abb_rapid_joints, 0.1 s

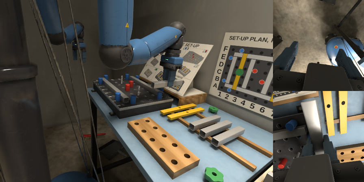R joints 9 -5 117 -1 -112 15, 391 -268 142, 0 -1 -100, -41 -91 1, 25. L joints 35 13 94 0 -107 -35, 433 464 132, 0 0 -100, 0 -100 0, 94. Torso joints 832. Base. Camera -244 -519 331, 78 52 -34, 58 -81 9
T_ROB_R: MoveAbsJ [9.3,-5.0,116.8,-0.6,-111.6,14.9], vmax, fine, tool0;
T_ROB_R: g_MoveTo 24.7;
T_ROB_L: MoveAbsJ [35.1,12.9,93.7,0.0,-106.5,-35.1], vmax, fine, tool0;
T_ROB_L: g_MoveTo 94.0;
Set_torso [831.6];
Set_base [0.0,0.0,0.0];

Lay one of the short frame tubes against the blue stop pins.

T_ROB_R: MoveAbsJ [-2.2,-4.7,116.9,-0.2,-112.0,26.4], vmax, fine, tool0;
T_ROB_R: g_MoveTo 13.8;
T_ROB_L: MoveAbsJ [35.2,12.9,93.6,0.0,-106.5,-35.2], vmax, fine, tool0;
Set_base [0.0,-0.2,0.0];
